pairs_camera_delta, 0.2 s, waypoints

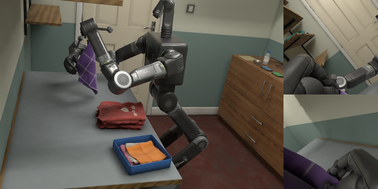R -373 -144 1722, 55 74 -38, -69 16 -70, 0, tips 16 45 121, 22 56 125, 4 56 123, -13 53 122, -27 54 109. L -280 -312 1632, -21 50 84, 6 87 -50, 0, tips 16 -42 126, 21 -52 126, 4 -48 125, -13 -47 122, -27 -49 109. Base. Camera 784, 13 -91 -40

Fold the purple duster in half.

R: position x=-15 y=-16 z=+11 rotation rx=+1.6 ry=+1.5 rz=+4.5 thumb thumb_x=+2 thumb_y=+10 thumb_z=-4 index index_x=-2 index_y=-9 index_z=-3 middle middle_x=+0 middle_y=-2 middle_z=-1 ring ring_x=+0 ring_y=+0 ring_z=+0 little little_x=+0 little_y=+0 little_z=+0 | L: position x=-3 y=+0 z=+1 rotation rx=-0.7 ry=-0.5 rz=-0.4 thumb thumb_x=+2 thumb_y=-28 thumb_z=-11 index index_x=-2 index_y=+17 index_z=-6 middle middle_x=+1 middle_y=+6 middle_z=-3 ring ring_x=+0 ring_y=+0 ring_z=+0 little little_x=+0 little_y=+0 little_z=+0 | base forward=+0 left=+0 turn_left=+0.0
